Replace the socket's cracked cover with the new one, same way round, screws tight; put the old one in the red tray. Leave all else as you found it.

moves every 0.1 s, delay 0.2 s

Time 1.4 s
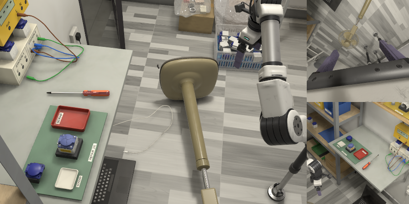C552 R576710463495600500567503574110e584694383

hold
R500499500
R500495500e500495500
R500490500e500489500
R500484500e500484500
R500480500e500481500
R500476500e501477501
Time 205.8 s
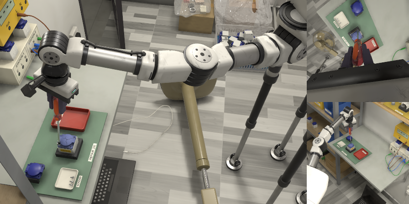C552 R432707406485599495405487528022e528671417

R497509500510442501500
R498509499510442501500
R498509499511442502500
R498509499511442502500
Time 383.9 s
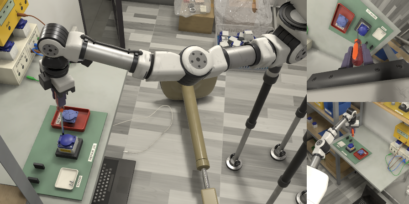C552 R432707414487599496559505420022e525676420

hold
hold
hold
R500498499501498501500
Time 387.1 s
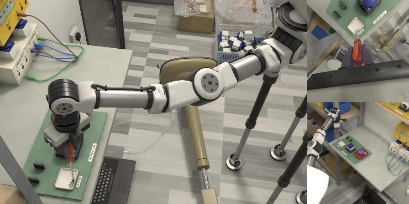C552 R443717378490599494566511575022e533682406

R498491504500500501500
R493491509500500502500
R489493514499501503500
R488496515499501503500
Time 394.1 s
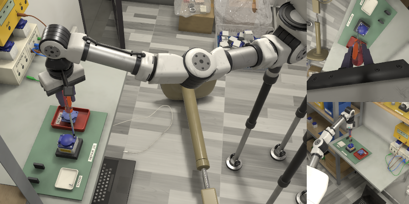C552 R438706412494600498408494461022e527676417

R499511499496559499500
R499511499496559499500
R498511499496559499500
R498511499497559499500
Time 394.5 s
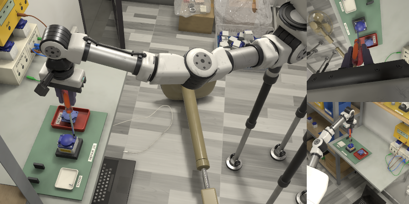C552 R439706412495600498409496541022e528675416

R498510499497559499500
R498510499497555500500e501502496
R498510500498536500500e501502496
R498510500499515500500e501502496
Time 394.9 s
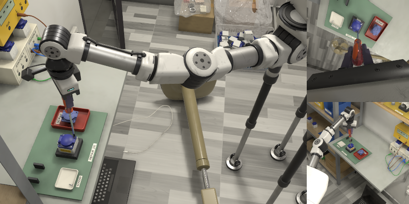C552 R439706412495600498466500594022e528674416

Re499504498
hold
hold
R498506499
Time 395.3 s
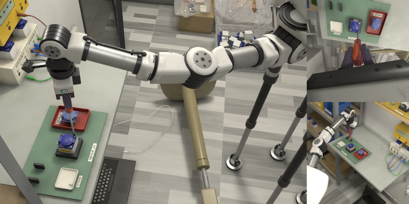C552 R439706412495600498478501598022e528674416

R498502499
R499499500
R499496501500497500500
R500496501501478500500
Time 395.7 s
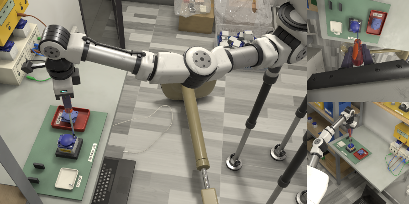C552 R438706412496600498478501598022e528674416

R500497501503457500500
R500500500503446500500
R499500500503444500500
R499500501503443500500e501498501
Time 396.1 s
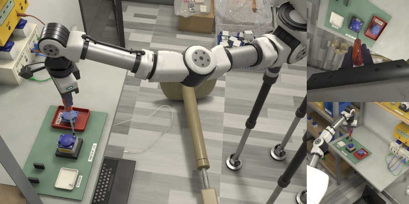C552 R438705412496600498434498575022e527674417

R499500500503443500500
R500499499503443500500
R500500500504443500500
R499500501504443500500
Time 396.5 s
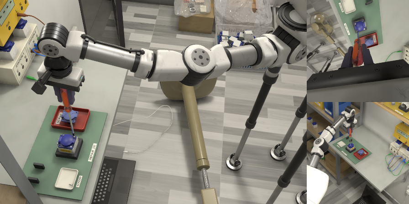C552 R438705412496600498400496504022e527673418

R499500500503443500500
R499500500503443500500
R500500499503443500500e499498500
R500500499504443500500
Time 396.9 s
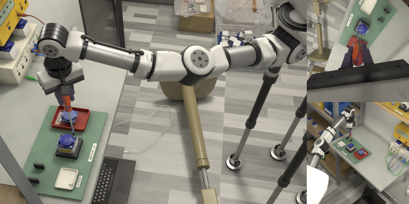C552 R438705412495600498422495438022e526674419

R500499499504443500500
R500500499504443500500
R500500500503443499500
R501500499503443499500
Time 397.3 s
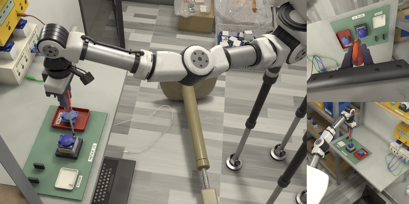C552 R437705412495600499502499400022e526674419

R501500499503443500500e500500498
R501500499504443500500
R501500499504443500500
R501500500504443500500
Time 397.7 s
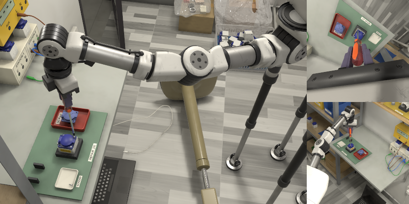C552 R438705412495600498567502425022e526675419

R501500500503443500500
R501500499503443500500e501501497
R501500500503446500500
R501500500502465500500
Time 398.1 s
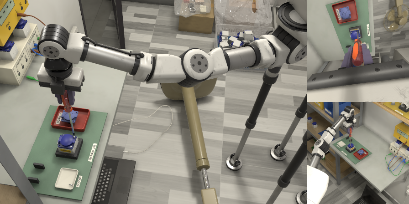C552 R438705412495600499600505497022e526676419

R500500501501486500500
R500500500
hold
hold
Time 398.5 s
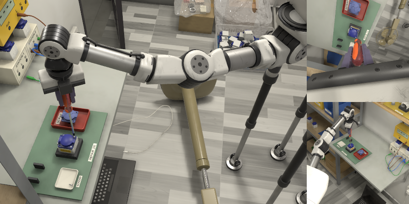C552 R438705412495600499592505538022e526677418

hold
R500501499
R500504499
R500507499
R500507500
R500509500500503500500
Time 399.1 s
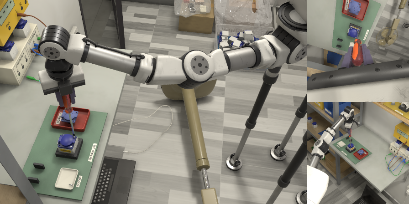C552 R438706411495600499593505538022e526677418

R499509499499522500500
R498509499498543499500
R497509500497555499500
R497509500496558499500
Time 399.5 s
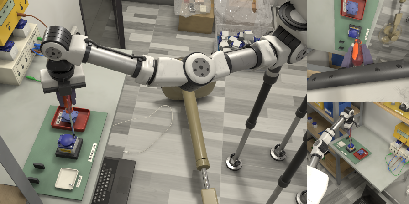C552 R439706411494600499598506519022e527678416

R498509500496559499500e501499499
R498509500497559499500e503499498
R499509500497558499500e502501498
R499509501497558499500e500502500
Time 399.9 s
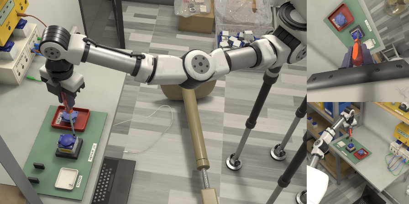C552 R438706411494600498581504442022e527677417

R499509501497559499500e501503500
R499509500497559499500e501502499
R499509500497559499500e501502499
R499509500497558499500e500503500
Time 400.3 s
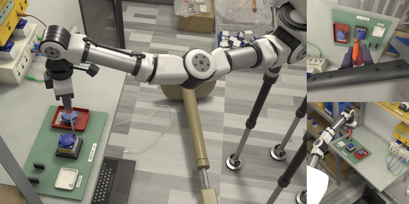C552 R438706412494600499504499400022e527676417

R499509501496558499500e501503499
R500509500496559499500e500502498
R500509499496559499500e501501497
R500509499497558499500
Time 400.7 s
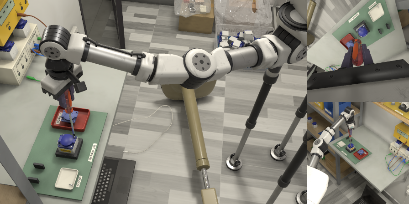C552 R438706412494600498430495429022e527675417

R499509499496558499500
R499509499496559499500
R499509499496559499500
R499509499496558499500
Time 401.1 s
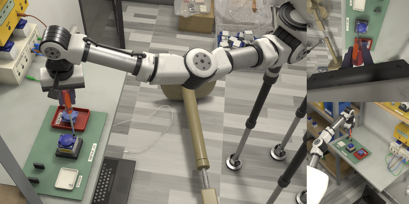C552 R438706412495600499400495502022e528675416

R499509499496558500500e501501496
R499509499496559500500e502500495
R498509499496559500500
R498509499496555500500
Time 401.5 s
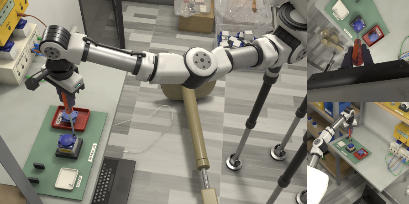C552 R438706412495600499425497567022e528674416

R498509499498536500500
R498509499499515500500
hold
hold
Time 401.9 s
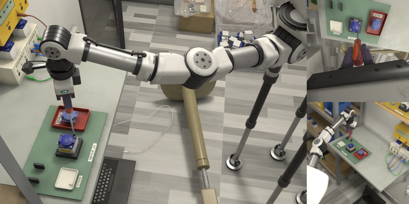C552 R439706412495600499478500598022e528674416

R498505499
R498501499
R498498500
R499496500500497500500
R500495501501478500500
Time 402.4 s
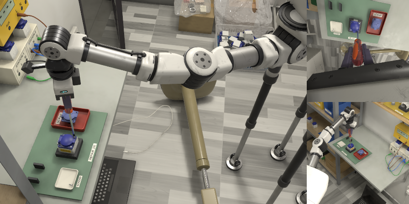C552 R438706412496600499478500598022e528673417

R500497500502457500500
R500500501503446500500
R500501500503443500500e499499500
R499500500504443500500
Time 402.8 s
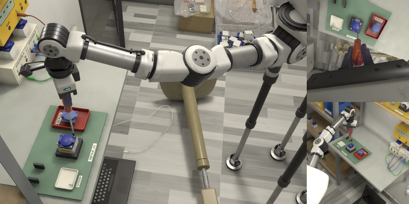C552 R438705412495600498442499581022e527673418

R499498500504443500500
R499500501503443500500
R499500501503443500500
R500500500503443500500e499499500
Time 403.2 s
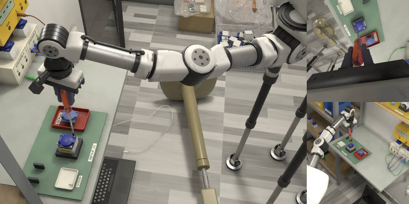C552 R438705412495600499401496514022e527673418

R500499500504443500500
R500499499503443500500
R499500499503443499500
R499501500504443499500
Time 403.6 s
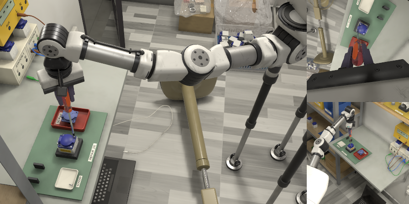C552 R438705412495600499416495446022e527673418

R500500500504443500500
R501500499503443500500e502500496
R501500498503443500500
R500500499503443500500
